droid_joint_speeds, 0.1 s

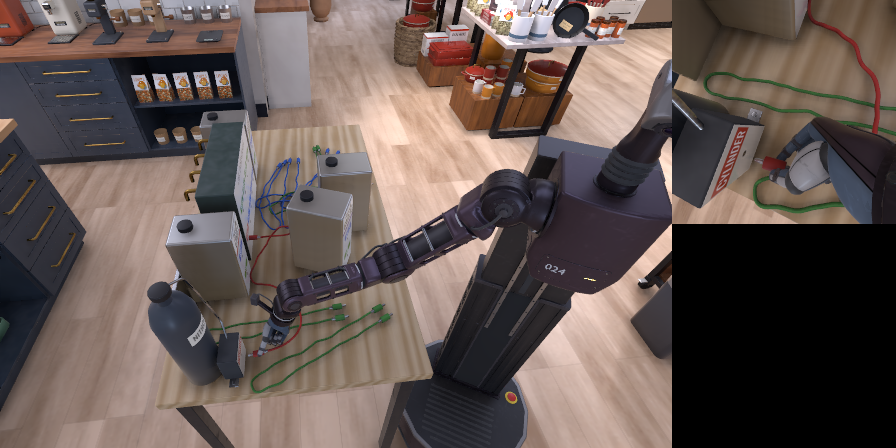R joints 9 35 39 60 23 -67 124, 391 -613 911, 82 -10 -57, -57 -31 -76, 4, tips 12 27 104, 13 49 105, 6 38 53, -9 36 47, -18 36 43. Torso joints 834. Base. Camera 711 -254 1830, -64 -28 -71, -40 92 0

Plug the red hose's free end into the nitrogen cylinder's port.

[0.00, 0.00, 0.00, 0.00, 0.00, 0.00, 0.00, 1.00, 0.000, 0.000, 0.000, 0.000, 0.000, 0.000, 0.000, 0.000, 0.000, 0.000, 0.000, 0.000, 0.000, 0.000, 0.000, 0.000, 0.000, 0.000, 0.00]
